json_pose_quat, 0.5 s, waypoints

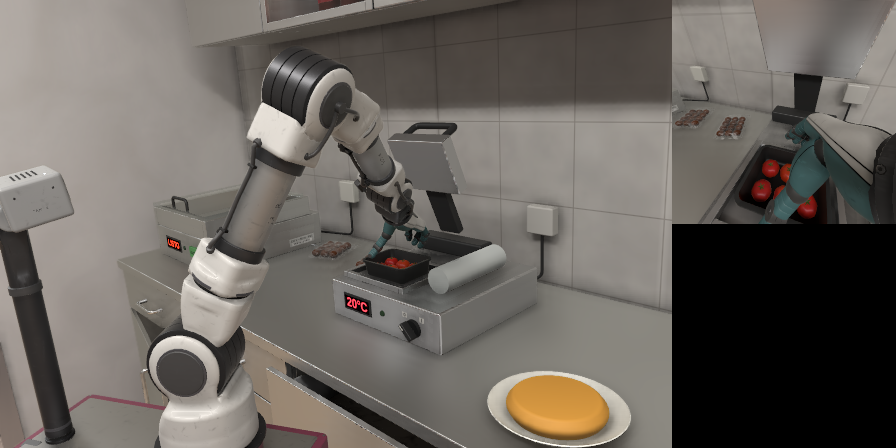R 830 -248 159, 26 44 -86, 88 -47 3, 96, tips 15 -21 119, 21 110 123, 4 111 122, -13 112 118. Camera -382 -629 551, 89 38 -25, 37 -92 -9
{"arm": {"position": [0.830, -0.248, 0.159], "rotation": [0.126, -0.823, -0.501, -0.235], "gripper": 0.096, "thumb": [0.015, -0.021, 0.119], "index": [0.021, 0.110, 0.123], "middle": [0.004, 0.111, 0.122], "ring": [-0.013, 0.112, 0.118]}}

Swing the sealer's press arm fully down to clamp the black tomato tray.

{"arm": {"position": [0.824, -0.246, 0.178], "rotation": [0.127, -0.820, -0.507, -0.233], "thumb": [0.015, -0.024, 0.116], "index": [0.021, 0.118, 0.117], "middle": [0.004, 0.119, 0.118], "ring": [-0.013, 0.119, 0.114]}}
